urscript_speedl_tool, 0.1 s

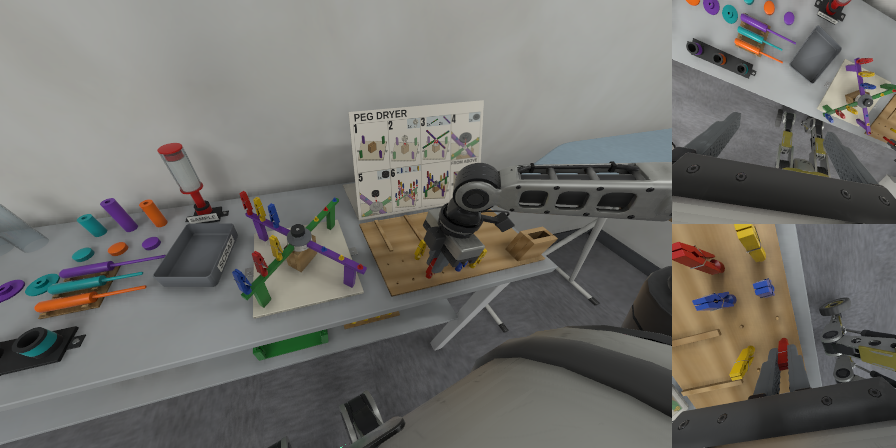R 222 418 292, 0 100 0, 23 0 -97, 11. L -371 51 188, 0 100 0, 91 0 41, 110. Base. Head -24 45. Camera 476, 0 71 71, 100 0 0

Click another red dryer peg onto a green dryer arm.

speedl(in_tool([-0.005, -0.001, -0.060, 0.00, 0.00, 0.00]), a=5) # right
rq_move(254) # right
speedl(in_tool([0.000, 0.000, 0.000, 0.00, 0.00, 0.00]), a=5) # left
rq_move(0) # left
set_base([0.000, 0.000, 0.00])
set_head([0.00, 0.00])
